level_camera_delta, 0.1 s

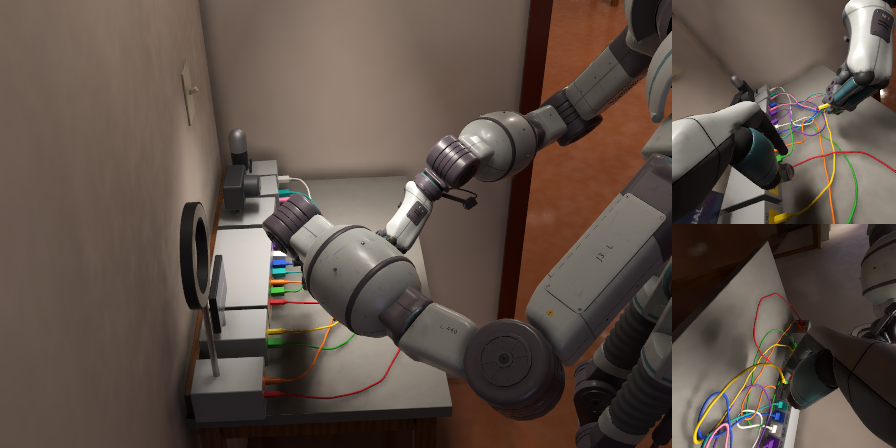R 32 977 1308, -69 67 28, -29 9 -95, 0, tips 21 45 153, 24 72 154, 9 55 79. L -93 955 1207, -1 100 8, 15 8 -99, 7, tips 21 -39 153, 24 -78 155, 9 -55 93. Base. Camera 1084, -2 57 82, 100 4 0

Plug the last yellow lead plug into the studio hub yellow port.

R477507477500489503501t502511497i501492497m500499500 L500500500500500500500t500500500i500500500m500500500 B500500500
